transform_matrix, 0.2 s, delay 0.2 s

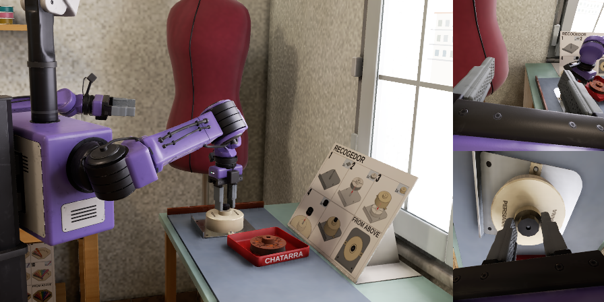R 580 -83 782, 0 0 -100, 99 -13 0, 37. L 499 281 1044, 81 -59 -7, -59 -80 -12, 94. Base. Camera -565 -1204 1313, 70 68 -22, 70 -71 2
right matrix: 0.127 0.992 0.001 0.580 0.992 -0.127 -0.004 -0.083 -0.004 0.002 -1.000 0.782; gripper: 0.037
left matrix: -0.014 -0.591 0.807 0.499 -0.137 -0.798 -0.587 0.281 0.991 -0.118 -0.070 1.044; gripper: 0.094
base: 0.000 0.000 0.000

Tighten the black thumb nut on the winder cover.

right matrix: -0.790 0.613 0.004 0.580 0.613 0.790 0.000 -0.082 -0.003 0.003 -1.000 0.781
left matrix: -0.014 -0.591 0.807 0.499 -0.137 -0.798 -0.587 0.281 0.990 -0.119 -0.070 1.044
